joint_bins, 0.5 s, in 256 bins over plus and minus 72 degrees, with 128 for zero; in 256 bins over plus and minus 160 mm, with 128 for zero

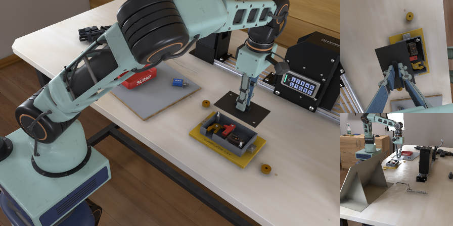R joints 74 42 66 89 -38 75 -93, 471 -267 111, 0 1 -100, -100 -1 0, 13. Torso joints 382. Base. Camera -205 -543 697, 57 46 -68, 65 -76 4

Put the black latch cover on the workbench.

109 143 120 110 120 131 133 0 128 128 128 128
